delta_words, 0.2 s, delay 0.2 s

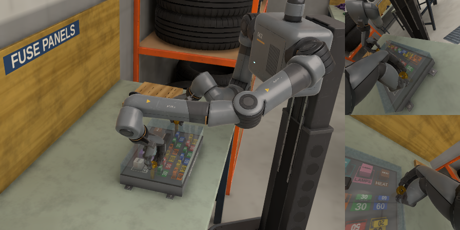R 59 773 1435, -1 100 0, -76 0 65, 23, tips 17 25 123, 25 65 124, 6 64 124, -14 43 56. L -22 770 1117, 0 100 1, -61 1 -79, 21, tips 17 -27 123, 25 -64 125, 6 -66 124, -14 -43 57. Base. Camera 872, 2 46 89, 100 -5 0

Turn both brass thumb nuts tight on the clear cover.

R left 1 down 2 away 1 cw 4 open 8t500496500i500506500m500506500r500500500 L left 3 up 1 tipnear 1 cw 39 close 2t500500500i500499500m500499500r500500500 B500500500
